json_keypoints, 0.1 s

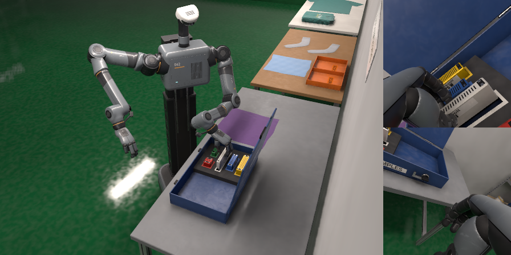R 452 -424 150, 0 1 -100, 96 26 1, 44, tips 17 16 123, 26 77 125, 6 77 124, -13 40 67. L 562 52 90, 6 9 -99, -70 -71 -10, 12, tips 17 -32 123, 25 -61 124, 6 -61 125, -14 -43 56. Base. Camera 1790 -504 1237, -77 24 -59, 31 95 -2
{"right": {"points": [451.7, -425.0, 270.1, 421.3, -432.1, 149.9, 483.2, -415.1, 150.3], "thumb": [16.9, 16.5, 123.4], "index": [26.3, 77.2, 124.8], "middle": [5.6, 77.1, 124.3], "ring": [-13.1, 40.3, 66.8]}, "left": {"points": [555.0, 41.1, 209.7, 550.5, 40.8, 88.7, 572.9, 63.5, 92.1], "thumb": [16.8, -32.4, 123.3], "index": [24.8, -61.0, 124.4], "middle": [5.6, -61.0, 124.6], "ring": [-13.6, -43.1, 56.2]}, "base": [0.0, 0.0, 0.000]}

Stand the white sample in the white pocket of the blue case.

{"right": {"points": [451.3, -424.8, 270.4, 420.8, -431.9, 150.1, 482.9, -415.0, 150.6], "thumb": [17.0, 16.3, 123.4], "index": [26.3, 77.1, 125.6], "middle": [5.6, 77.3, 124.4], "ring": [-13.1, 40.3, 67.2]}, "left": {"points": [554.1, 40.7, 205.5, 553.8, 44.4, 85.2, 568.0, 58.8, 87.3], "thumb": [19.5, -57.8, 113.4], "index": [23.8, -48.1, 119.6], "middle": [5.6, -48.6, 119.2], "ring": [-13.5, -43.1, 56.1]}}
